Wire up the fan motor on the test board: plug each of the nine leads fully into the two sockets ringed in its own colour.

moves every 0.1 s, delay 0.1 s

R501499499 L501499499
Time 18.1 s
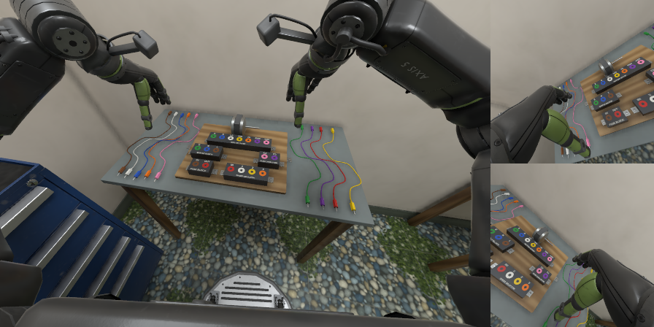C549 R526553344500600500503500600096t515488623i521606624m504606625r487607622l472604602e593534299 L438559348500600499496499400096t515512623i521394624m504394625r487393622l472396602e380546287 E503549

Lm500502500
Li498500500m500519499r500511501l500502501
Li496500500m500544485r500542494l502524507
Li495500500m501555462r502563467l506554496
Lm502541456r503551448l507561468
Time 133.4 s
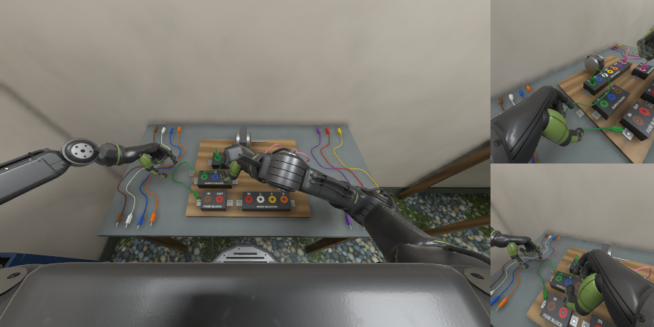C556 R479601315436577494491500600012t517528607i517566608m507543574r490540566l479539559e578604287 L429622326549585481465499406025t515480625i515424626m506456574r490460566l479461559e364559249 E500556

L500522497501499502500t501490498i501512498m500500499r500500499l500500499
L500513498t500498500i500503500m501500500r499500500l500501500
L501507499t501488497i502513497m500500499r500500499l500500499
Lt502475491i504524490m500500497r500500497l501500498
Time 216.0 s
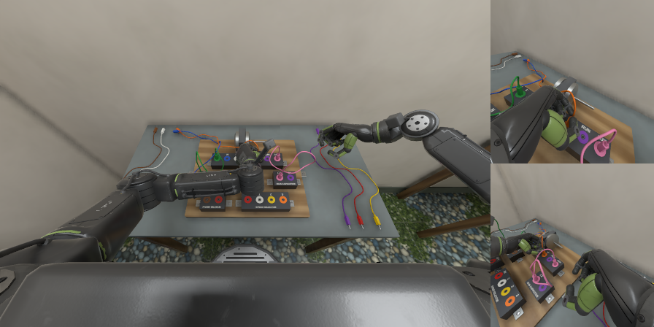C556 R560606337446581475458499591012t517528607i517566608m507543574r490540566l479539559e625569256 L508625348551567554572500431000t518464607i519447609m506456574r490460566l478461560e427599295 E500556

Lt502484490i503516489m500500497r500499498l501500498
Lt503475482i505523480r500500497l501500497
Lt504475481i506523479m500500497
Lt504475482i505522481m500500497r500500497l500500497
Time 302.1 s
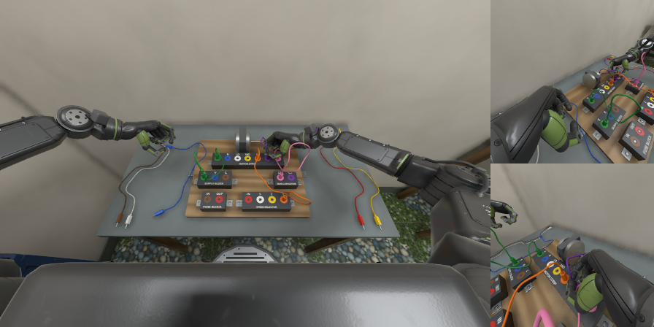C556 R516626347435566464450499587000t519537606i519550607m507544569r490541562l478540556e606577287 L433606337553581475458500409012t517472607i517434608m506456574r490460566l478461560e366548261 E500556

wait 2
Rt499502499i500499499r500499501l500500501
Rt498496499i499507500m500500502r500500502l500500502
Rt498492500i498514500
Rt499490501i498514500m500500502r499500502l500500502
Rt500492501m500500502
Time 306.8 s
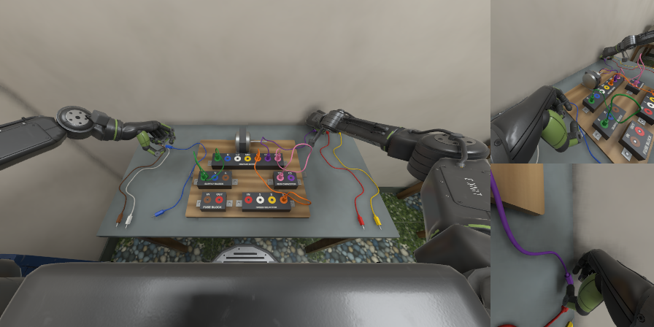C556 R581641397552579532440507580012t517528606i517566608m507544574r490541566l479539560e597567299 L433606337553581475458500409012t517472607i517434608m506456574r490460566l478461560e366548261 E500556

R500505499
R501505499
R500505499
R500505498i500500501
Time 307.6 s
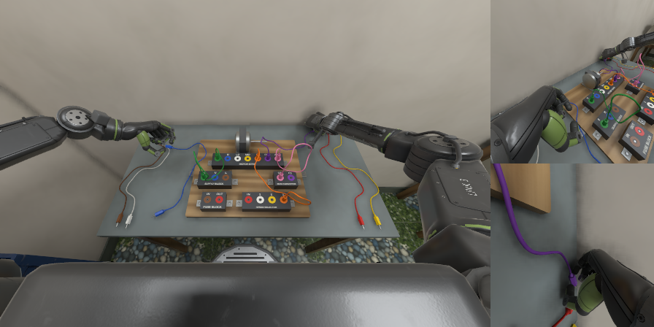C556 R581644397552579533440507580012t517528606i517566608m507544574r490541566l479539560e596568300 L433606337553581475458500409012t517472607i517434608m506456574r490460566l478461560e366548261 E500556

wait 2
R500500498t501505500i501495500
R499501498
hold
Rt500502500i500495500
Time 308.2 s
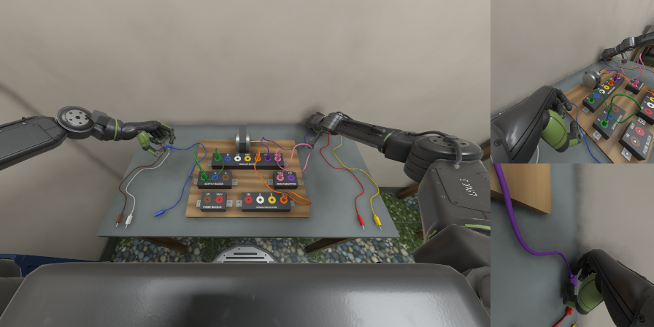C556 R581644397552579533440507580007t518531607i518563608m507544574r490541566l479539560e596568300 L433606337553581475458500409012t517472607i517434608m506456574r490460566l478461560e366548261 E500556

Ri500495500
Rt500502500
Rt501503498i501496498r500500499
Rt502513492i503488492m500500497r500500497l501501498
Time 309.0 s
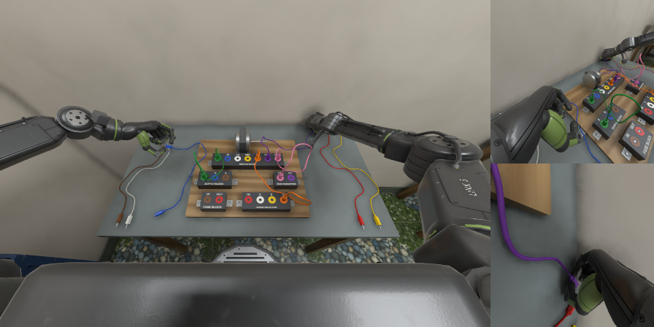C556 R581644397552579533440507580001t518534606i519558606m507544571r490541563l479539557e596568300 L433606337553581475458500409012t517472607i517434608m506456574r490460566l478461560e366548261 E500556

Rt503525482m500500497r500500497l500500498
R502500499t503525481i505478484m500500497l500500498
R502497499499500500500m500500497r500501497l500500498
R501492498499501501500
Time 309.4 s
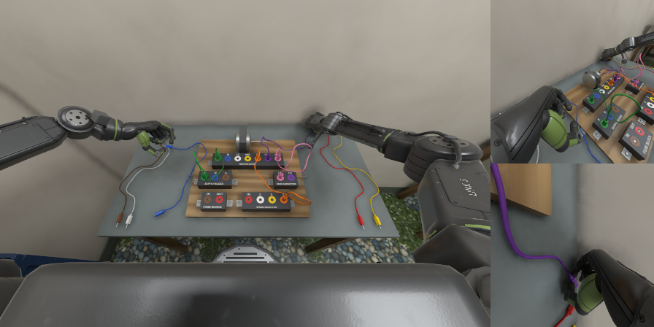C556 R581644397552579533440507580001t518535607i519558607m507544568r490540560l479539554e596568300 L433606337553581475458500409012t517472607i517434608m506456574r490460566l478461560e366548261 E500556

R500482496499501503500t503524482i505479485m500500497r500501497l500501498
R500474494498501505500t502520486i504482489m500500497l500501498
R501468489495503508500t501516489i503486492r500501497l500501498
R501464482493505512500t500512492i502490495m500501498
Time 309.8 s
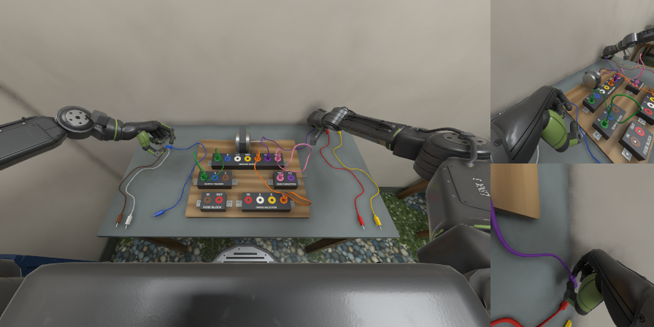C556 R580637395549582530441506580001t519535607i518557607m507544564r490541557l478540552e600564298 L433606337553581475458500409012t517472607i517434608m506456574r490460566l478461560e366548261 E500556

R500463473491506515500t501515490i503487493r500501499l500501499
R500463466489507518500t501517488i503485491r499502500
R500465460488508521500t501520486i504483488l500501500e526481473
R499466456488509523500t502522484i505481486
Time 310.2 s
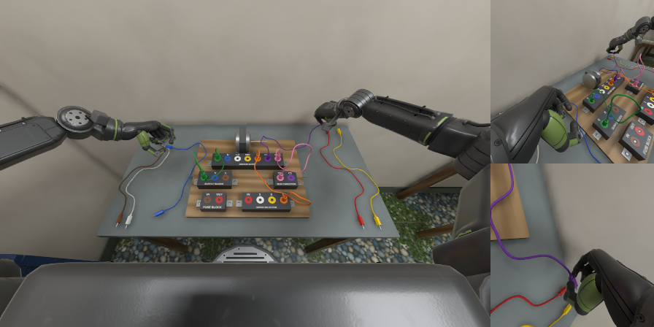C556 R580622384533593515447505584002t519534607i518557608m507545562r490543555l478541550e610555291 L433606337553581475458500409012t517472607i517434608m506456574r490460566l478461560e366548261 E500556

R498470453488510524500t502524482i505479484
R496476451488510525500t502525481i505478483
R493483449489510525500
R490489446491510525500m500500501
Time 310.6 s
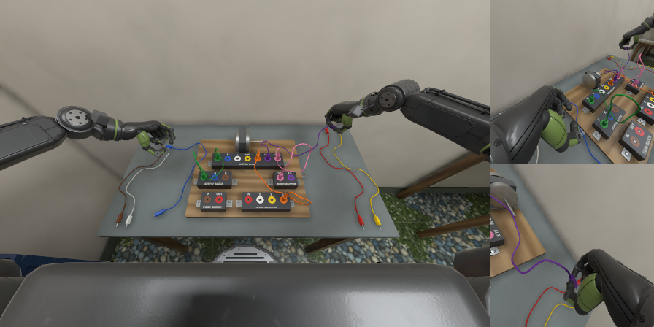C556 R578610364499600496457503590001t519535607i518558607m507545562r489544556l478542551e621551276 L433606337553581475458500409012t517472607i517434608m506456574r490460566l478461560e366548261 E500556

R488494445492510525500
R486496446493510525500
R480500450494510524500
R473503456495510524500
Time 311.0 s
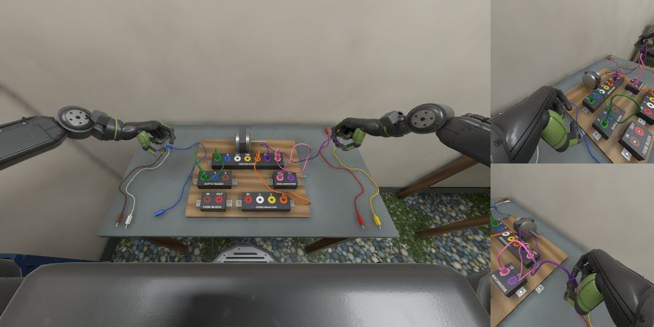C556 R572607341462592487470501595001t519535607i519558608m507545563r489544556l478542551e629551255 L433606337553581475458500409012t517472607i517434608m506456574r490460566l478461560e366548261 E500556

R465506464496510522500t502523482i505479485
R460509471497510520500t502524482i505478484
R457512480498509518500t501520485i504481487m500501499
R459514487498508515500t500516489i503485491m500501498r500501499l500501499
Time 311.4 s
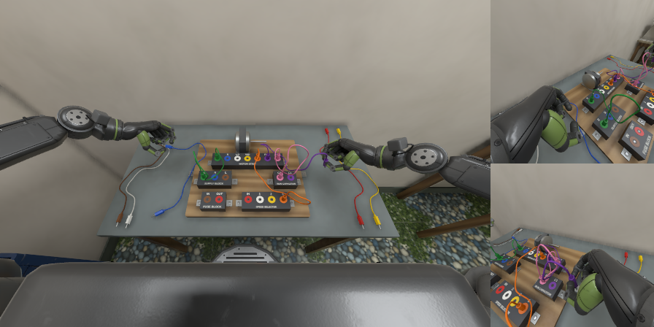C556 R556609325433573491485499599001t519535607i518558608m507545563r489544556l478542551e630550244 L433606337553581475458500409012t517472607i517434608m506456574r490460566l478461560e366549262 E500556

R471511494499505509500t499512492i502489494
R485507498500503505500r500500499
R491506500m500500501r500499500l501499501
R491507500500501502500t501513493i503487493
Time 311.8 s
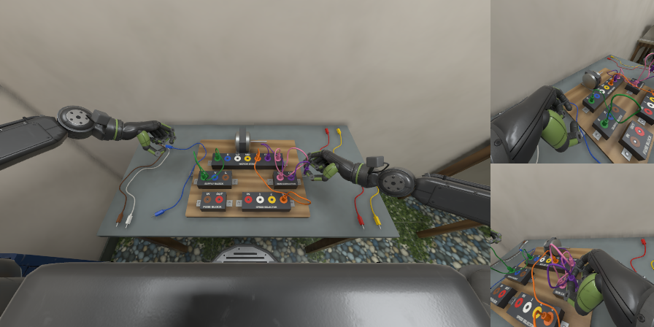C556 R543613322421562496494499600002t518534607i518558608m507546561r490544555l477543550e630553249 L433606337553581475458500409012t517472607i517434608m506456574r490460566l478461560e366548261 E500556

R491506501500501502500
R492507502500502501500e498518501 Le500500500
R492511506500502501500e497532496
R493515507t502515492i503486492m500499500
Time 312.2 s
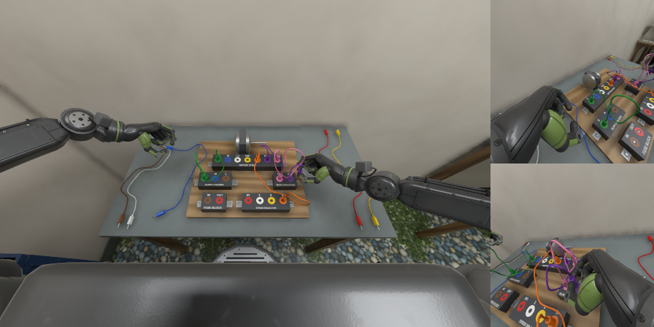C556 R539618323419558496494498600002t518534607i518557608m507546562r490543555l478542551e629557253 L433607337553581476458500409012t517472607i517434608m506456574r490460566l478461560e366549262 E500556

R496509508
R498508506t502514492i503487492
Re499496509
Rt501514492e500492507
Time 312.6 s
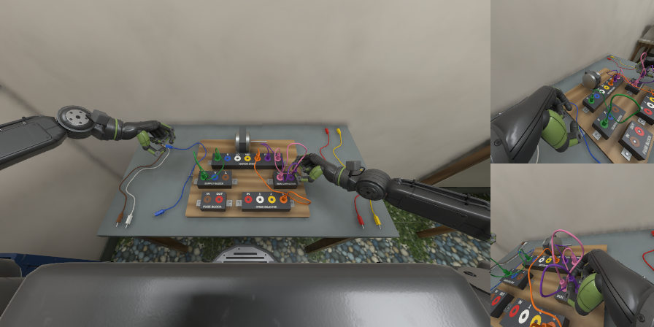C556 R536622326419558497496499600002t518534607i518557608m507545562r490543555l478542551e627567253 L433606337553581475458500409012t517472607i517434608m506456574r490460566l478461560e366548262 E500556

Re501492506
Re501493505
R500499499e501493506
Re501493507
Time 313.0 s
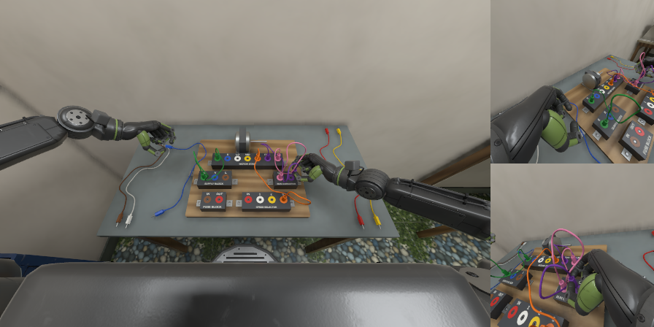C556 R536622326419558497496499600002t518534607i518557608m507545562r490543555l478542551e627566253 L433606337553581475458500409012t517472607i517434608m506456574r490460566l478461560e366548261 E500556

hold
hold
hold
hold
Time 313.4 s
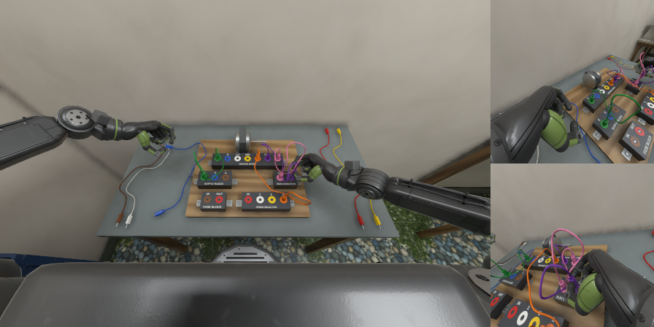C556 R536622326419558497496499600002t518534607i518557608m507545562r490543555l478542551e627564255 L433606337553581475458500409012t517472607i517434608m506456574r490460566l478461560e366548261 E500556

R500501499
R500504500
R500505500
R500505500
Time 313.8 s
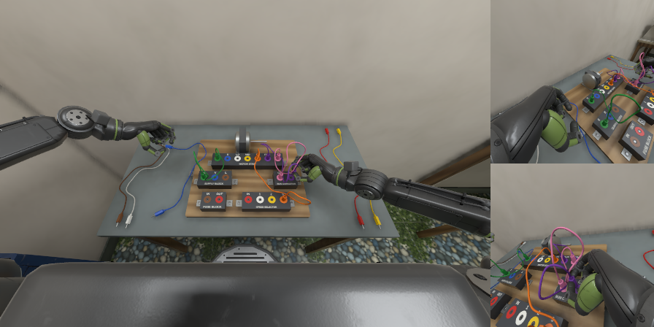C556 R536623326419558497496499600002t518534607i518557608m507545562r490543555l478542551e627565255 L433606337553581475458500409012t517472607i517434608m506456574r490460566l478461560e366548261 E500556

R500505500
R500504499
R500503499
R500503499
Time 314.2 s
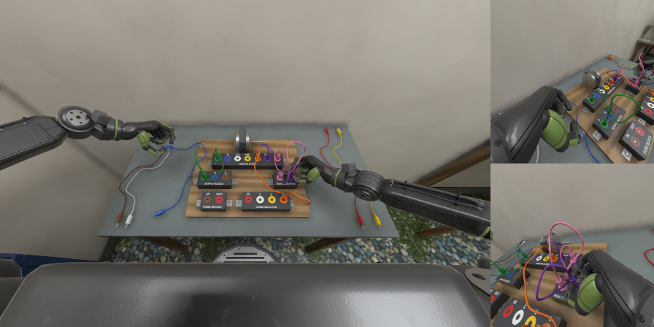C556 R536625326419558497496499600002t518534607i518557608m507545562r490543555l478542551e626567255 L433606337553581475458500409012t517472607i517434608m506456574r490460566l478461560e366548261 E500556

R500502499
R500502500
R501502499
R501502499
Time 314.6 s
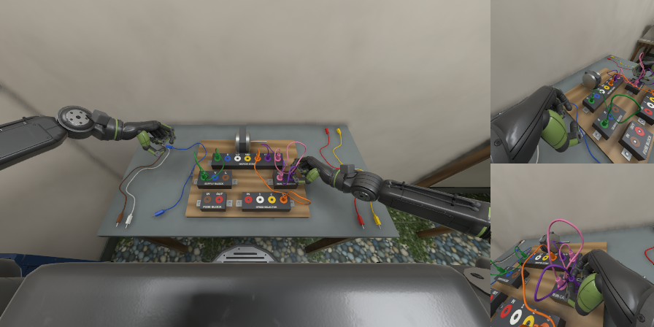C556 R536627327419558497496499600002t517534607i518557608m507545562r490543555l478542551e626568256 L433606337553581475458500409012t517472607i517434608m506456574r490460566l478461560e366548261 E500556

R500502499t502515492
Rt502517490i503485490
R501499499t502521488i504482488
Rt502522487i504481487
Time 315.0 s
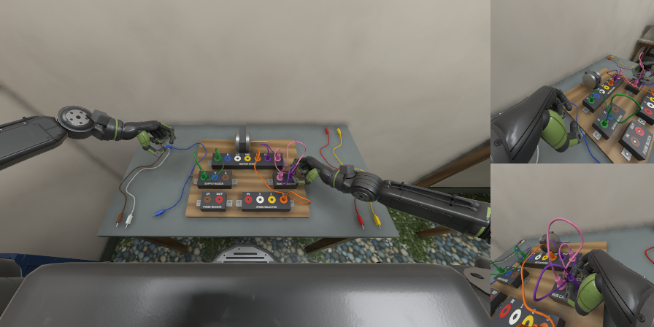C556 R536627327419558497496499600002t518534607i519557608m507545562r490543555l478542551e626568256 L433606337553581475458500409012t517472607i517434608m506456574r490460566l478461560e366549262 E500556

Rt503522486
hold
hold
hold
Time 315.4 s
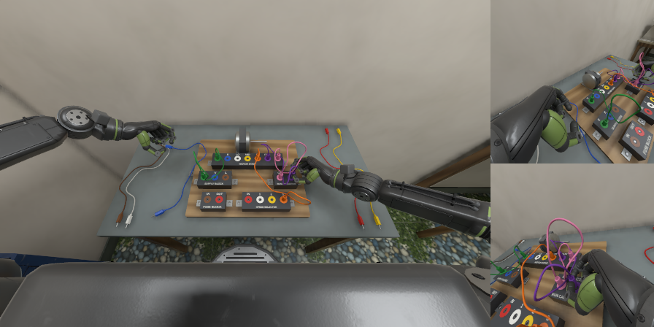C556 R536627327419558497496499600002t518534607i519557608m507545562r490543555l478542551e626567256 L433606337553581475458500409012t517472607i517434608m506456574r490460566l478461560e366548262 E500556

R499502499t502519488i503482488
R499504499t502515492i503486492m500501499r500501499l500501499
R500506498t501515491
R501506498t501518489i503484489m499500500r500500501l501500500
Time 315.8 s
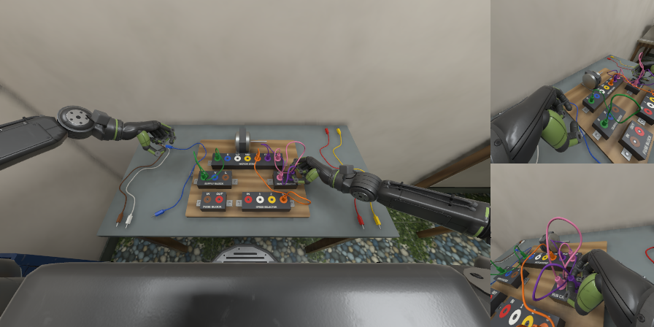C556 R536628327419558498496499600002t518534607i518557608m507545562r490544555l478542550e626568256 L433606337553581475458500409012t517472607i517434608m506456574r490460566l478461560e366549262 E500556

R501505498t501520488i504481487m500500501r500500501l501499501
Rt502522487i505479485
Rt502524484i505477482m500500501
Rt503526482i506475480
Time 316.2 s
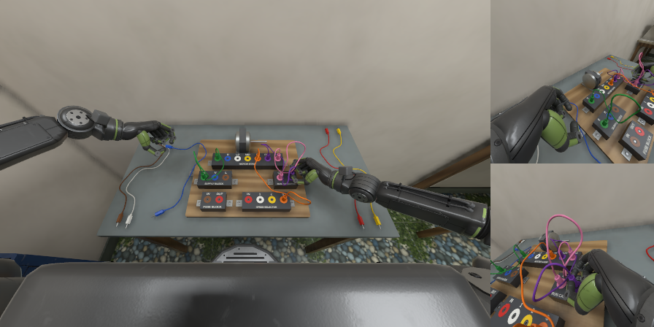C556 R536629327418558497496499600001t519535606i519557608m507546562r490544556l478542551e626569256 L433606337553581475458500409012t517472607i517434608m506456574r490460566l478461560e366549262 E500556

R501502499
R501500500500500500500
R500499501t502525482
R500498501
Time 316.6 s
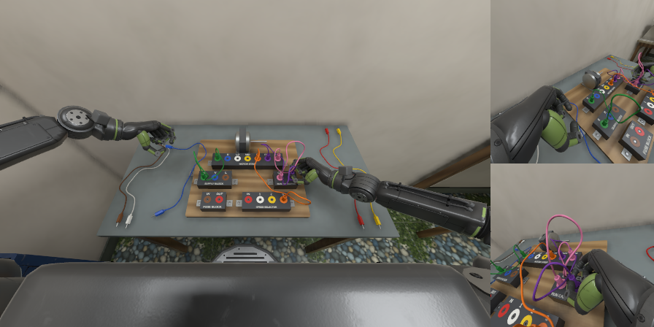C556 R536629327418558497496498600001t519535606i518557608m506545563r490544556l478542551e626569256 L433606337553581475458500409012t517472607i517434608m506456574r490460566l478461560e366548262 E500556

hold
hold
hold
R500498497
R500498494
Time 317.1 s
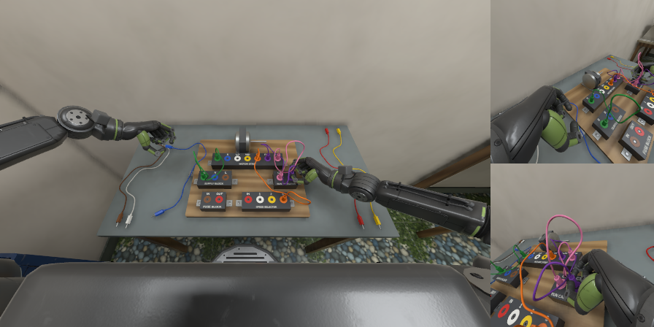C556 R536629327418558497496499600001t519536606i518557609m506545563r490544556l478542551e625569257 L433606337553581475458500409012t517472607i517434608m506456574r490460566l478461560e366548262 E500556

hold
hold
hold
Ri506474478
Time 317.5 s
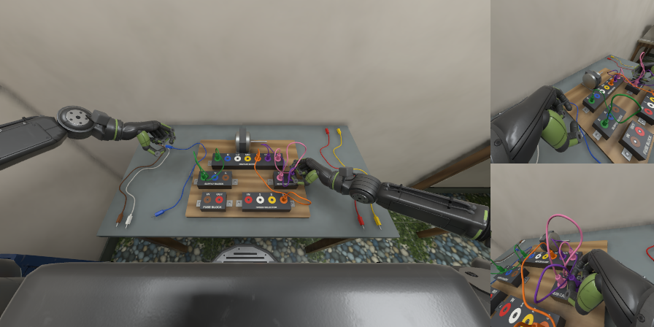C556 R536628326418558498496498600000t518536606i518558609m506545563r490544556l478542551e626569255 L433606337553581475458500409012t517472607i517434608m506456574r490460566l478461560e366548261 E500556

hold
hold
Rt502513492i503485490
Rt500499500i500499500
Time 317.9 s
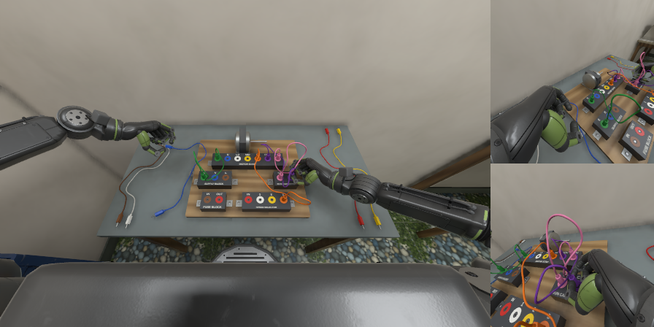C556 R536628326418558498496498600000t518536606i519557609m506545563r490544556l478542551e626569255 L433606337553581475458500409012t517472607i517434608m506456574r490460566l478461560e366548261 E500556

Rt500498500i499502500
Rt501496501i500504500
Rt500494501i499507499m500499503r500499502l500499501
Rt500494501m500499506r500498506l500498505
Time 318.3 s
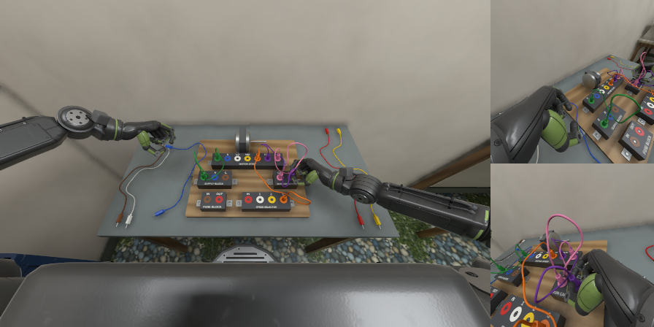C556 R536628326418558497496499600005t518533607i518561609m506545563r490544556l478542551e626569255 L433606337553581475458500409012t517472607i517434608m506456574r490460566l478461560e366548261 E500556

Rt500498500i500503499r500499504l500499504
R500499499t500501499i500500499m500500506r500498506l501498504
Rm500500505r500499504l501499504
R500498499i500499500m500499505r500498503l501499504
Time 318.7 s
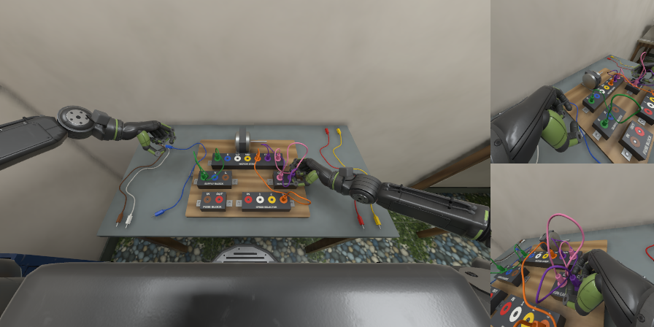C556 R536628326418558497496499600010t517529607i518565608m506544570r490541562l478539556e626569255 L433606337553581475458500409012t517472607i517434608m506456574r490460566l478461560e366548261 E500556

R500495499500500497500m500500502r500500502
R500490500500500493500m500500502r500500502
R500489501499500492500m500500501
R500490501499500494500
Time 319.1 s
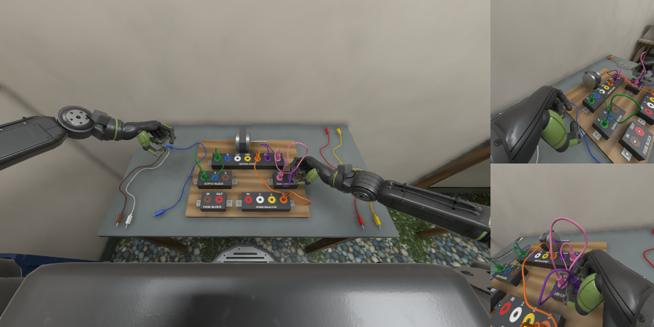C556 R536626326422563497496499600009t517530606i518564608m506544574r490540565l479539559e626570254 L433606337553581475458500409012t517472607i517434608m506456574r490460566l478461560e366548261 E500556

R500493500500500496500
hold
hold
hold
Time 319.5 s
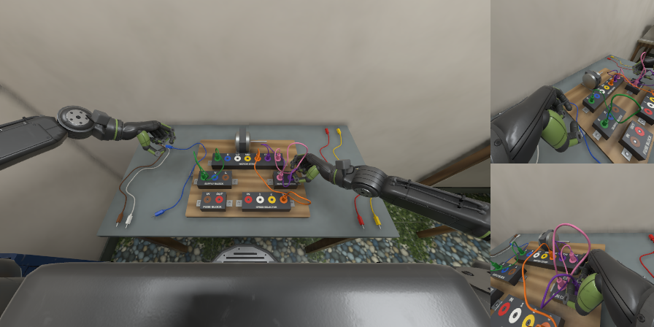C556 R536624326426567497496500600008t517530606i518564608m506543574r490541566l479539559e626569254 L433606337553581475458500409012t517472607i517434608m506456574r490460566l478461560e366548261 E500556

Rt500505500i500495500
hold
Ri501495500
Ri501495500
Ri501495500
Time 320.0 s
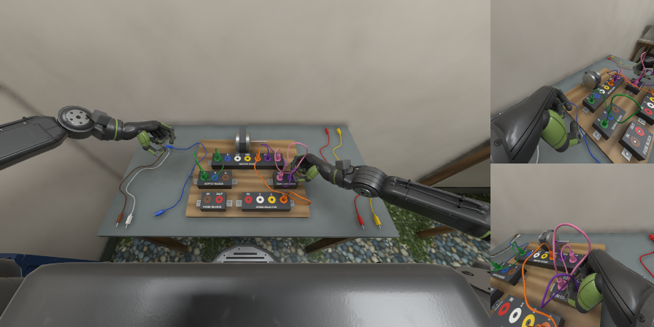C556 R536624326426567497496500600001t517535606i518559608m506543574r490541566l479539559e626569254 L433606337553581475458500409012t517472607i517434608m506456574r490460566l478461560e366548261 E500556

Rt500497500i500495500
Rt500496500i500495499
Ri500495499
Ri501495499
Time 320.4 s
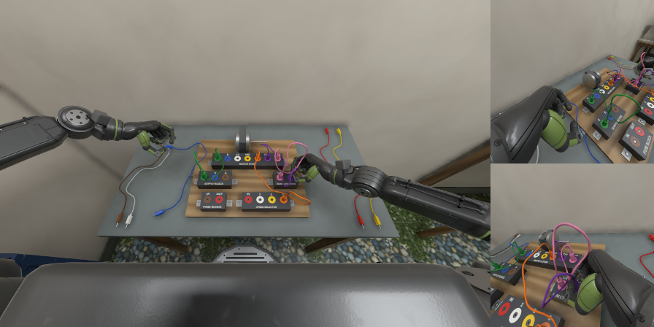C556 R536624326426567497496500600001t517532606i519553608m506543574r490541566l479539559e626569254 L433606337553581475458500409012t517472607i517434608m506456574r490460566l478461560e366548261 E500556

Ri501496499
Rt501505499i501496498
Rt502516493i503488491m500500497r500500498l500501498
Rt500504500i500498499m500501500r500499500l500500501
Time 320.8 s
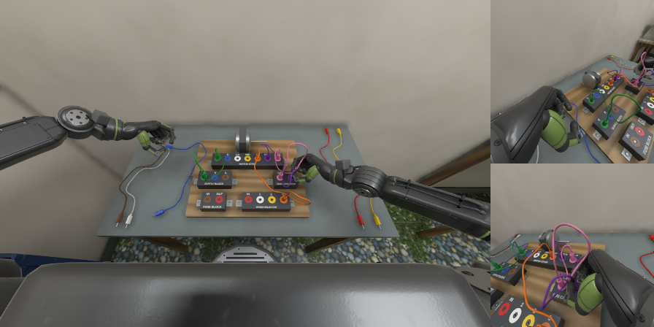C556 R536624326426567497496500600000t518534606i520549607m506543574r490541566l479539559e626569254 L433606337553581475458500409012t517472607i517434608m506456574r490460566l478461560e366548261 E500556

Rt500502499i500497498l500500501
Rt501509496i502490494m500500499r500500499l500500499
R501500499t502512493i503488491m500500497r500500497l501500497
R501502500i503488491
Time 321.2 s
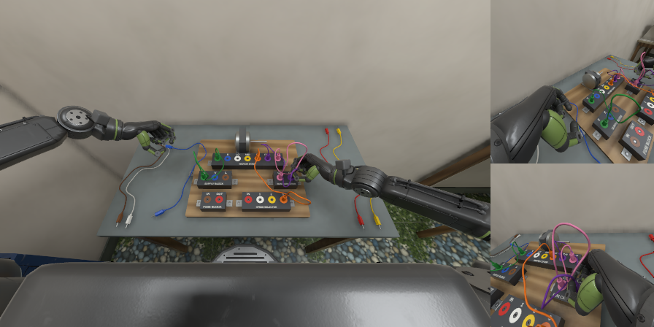C556 R536624326426567497496500600000t518535606i520549607m506544573r490540565l478539558e626569254 L433606337553581475458500409012t517472607i517434608m506456574r490460566l478461560e366548261 E500556

R501504499t502513494i503488491m500500497r500500497l501501497
R500505499t501514493i503487490m500500497r500500497
R501507499t502516491i504485488m500500497l500500498
R501509498t502519489i504483486m500500497r500500497l500500498
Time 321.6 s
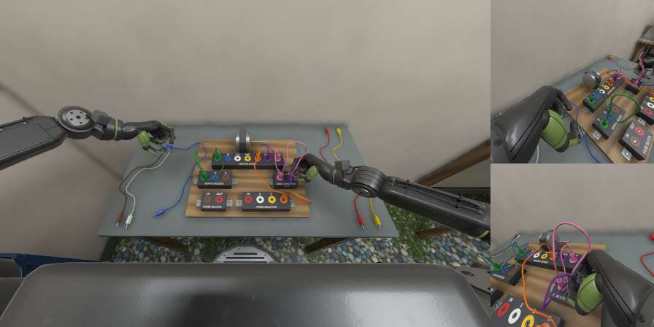C556 R536625327425566497496499600000t518536605i520548607m507544569r490540561l479540555e626569254 L433606337553581475458500409012t517472607i517434608m506456574r490460566l478461560e366549262 E500556

R501510498t503521487i505481484m500500497l500500498
R502509499t503523485i505480482m500500497r500501497l500501498
R503510499t504525482i506478479m500500497l500501498
R504510498
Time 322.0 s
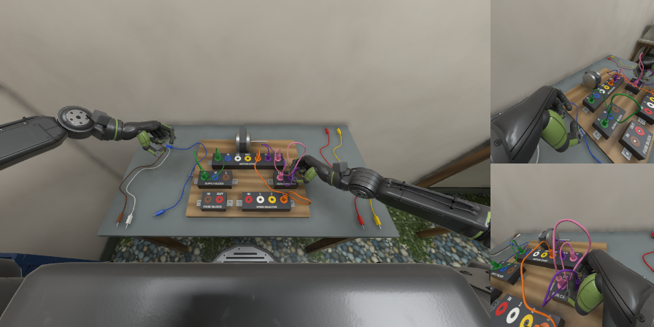C556 R535627327425566497496499600000t518536606i520548607m507544565r490540558l479540553e626571254 L433606337553581475458500409012t517472607i517434608m506456574r490460566l478461560e367549262 E500556

R505509499t504526482m500501498r499501499l500501499
R505508499
R505509499t504526481r500502499
R505508499
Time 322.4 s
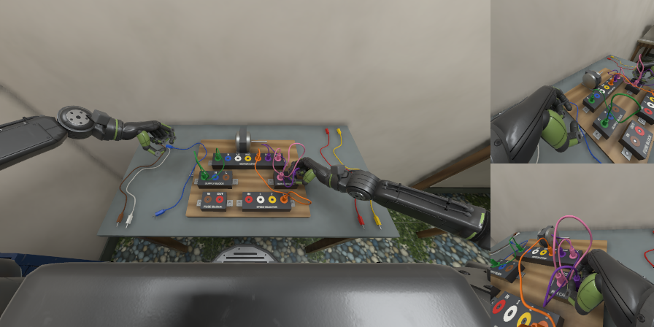C556 R535630326425566497496500600000t518537606i520548608m507545563r490541557l478541551e625572254 L433606337553581475458500409012t517472607i517434608m506456574r490460566l478461560e367549262 E500556

hold
hold
hold
R503501499t503523483i505481481m500500501r499500500
R500500499t501512492i502494492m500498503r500498502l500500502
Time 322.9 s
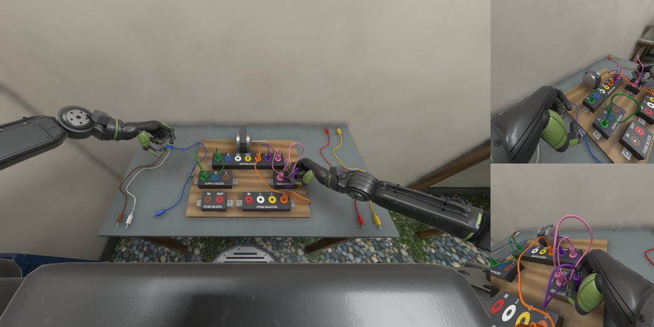C556 R535631326425567497496500600000t518537606i520548608m507545563r490542556l478541551e625573255 L433606337553581475458500409012t517472607i517434608m506456574r490460566l478461560e367548262 E500556

R500500499t500498499i499512499m500499506r500498505l501498507
Rt500491502i498518500m500499506r500498509l500499505
Rt499488503i497518501m500500506l500499503
Rt499489503i498513501m499500507l500500502
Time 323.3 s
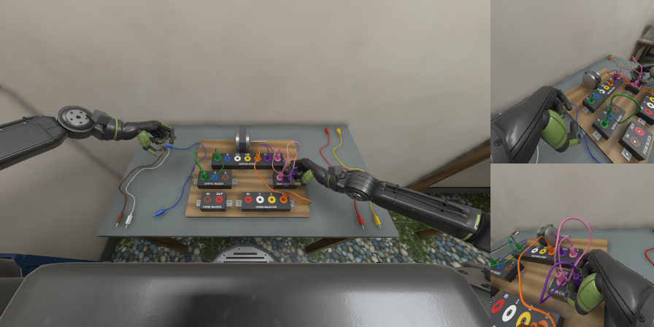C556 R535631326426567497496500600005t518533607i518561607m507544569r490540563l478540557e624574254 L433606337553581475458500409012t517472607i517434608m506456574r490460566l478461560e366548262 E500556

Rt499497499i499503500
R500498499i500499500
R500495499i500497500m500500501r500500501l500500501
R501492499
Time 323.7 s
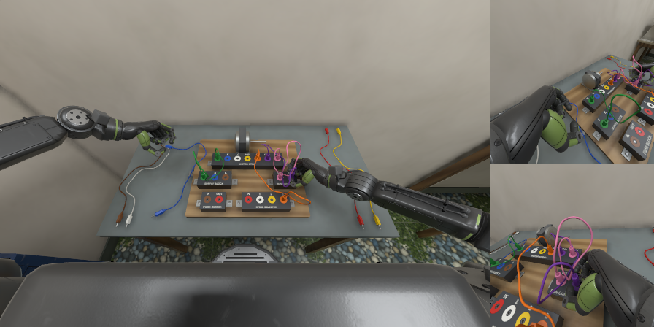C556 R535630326426567497496500600014t517527607i517568608m506544574r490540566l478540558e624574254 L433606337553581475458500409012t517472607i517434608m506456574r490460566l478461560e366548261 E500556

R503490499
R504490499
R503489499l501499501
R502489499
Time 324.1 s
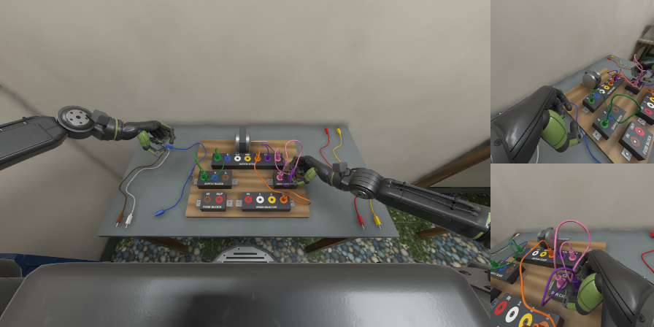C556 R536627326426567497496500600013t517527606i517567608m506544574r490540566l478540559e625571254 L433606337553581475458500409012t517472607i517434608m506456574r490460566l478461560e366548261 E500556

hold
hold
R500499499
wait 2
R500499499500496500500t500502499i500498499r500500499
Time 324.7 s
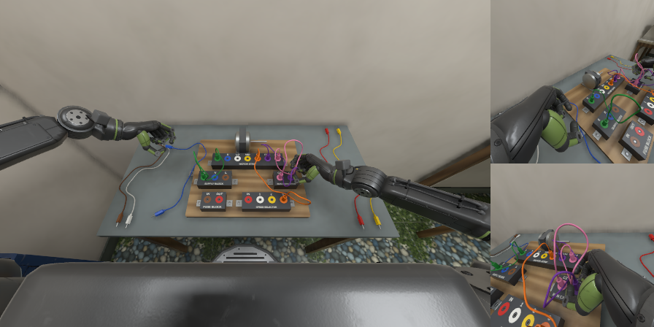C556 R536624326426567497496500600013t517527606i517567608m506544574r490540567l479539560e626569254 L433606337553581475458500409012t517472607i517434608m506456574r490460566l478461560e366548261 E500556

R500499499500493500500t501506498i501494498m500500498r500501498l500501498
R501499500500492500500t501503499i501497499m500500499r500500499l500500499
R501499500500492500500t501507498i501494498m500500497r500501498l500500498
R502499501500491500500t500498501i499502501m500500501r500500501l500500501
